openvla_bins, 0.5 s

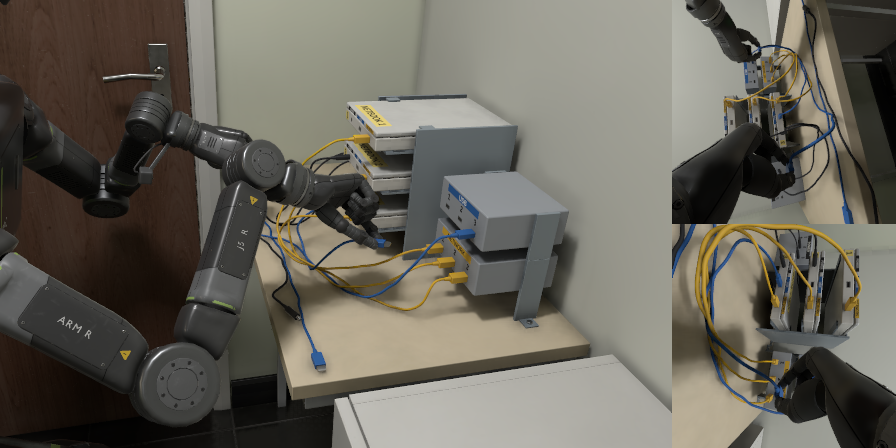R 55 23 948, 70 71 5, 41 -46 79, 3, tips 11 34 125, 16 59 126, 7 45 65, -10 42 58, -22 41 53. L -167 -100 1203, 45 28 85, -83 -22 52, 3, tips 14 -34 125, 15 -59 127, 7 -45 63, -10 -43 56, -22 -42 51. Base. Camera 576, 4 -89 -46

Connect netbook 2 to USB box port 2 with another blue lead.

157 113 126 133 62 96 0 128 128 128 128 127 128 128 128 127 128 129 127 128 128 127 167 127 66 125 205 169 0 128 128 128 128 128 128 128 128 128 128 128 128 128 128 128 128 128 128
